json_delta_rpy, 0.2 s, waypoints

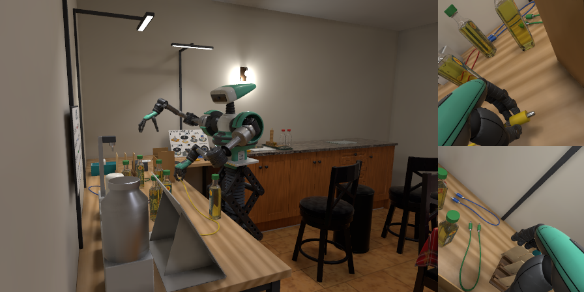R 439 -381 358, 1 0 -100, 100 -5 1, 96, tips 15 -12 123, 21 106 124, 4 106 125, -13 107 122, -28 104 102. L 335 -108 58, 4 -6 -100, -100 7 -4, 11, tips 15 -33 124, 24 -59 126, 6 -58 125, -10 -42 56, -22 -42 51. Base. Camera 1093 1568 547, -53 -84 -15, -85 53 1

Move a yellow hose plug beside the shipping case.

{"right": {"position": {"x": -0.2, "y": 0.1, "z": -0.2}}, "left": {"position": {"x": -18.6, "y": -33.6, "z": -11.3}, "rotation": {"roll": -0.1, "pitch": -0.1, "yaw": -1.0}, "grip": 0.00, "thumb": {"thumb_x": 3.1, "thumb_y": -20.3, "thumb_z": -7.3}, "index": {"index_x": -1.5, "index_y": 11.0, "index_z": -3.7}, "middle": {"middle_x": 0.0, "middle_y": 8.0, "middle_z": -3.4}, "ring": {"ring_x": -0.1, "ring_y": -0.2, "ring_z": -0.1}, "little": {"little_x": 0.3, "little_y": 0.0, "little_z": -0.1}}}
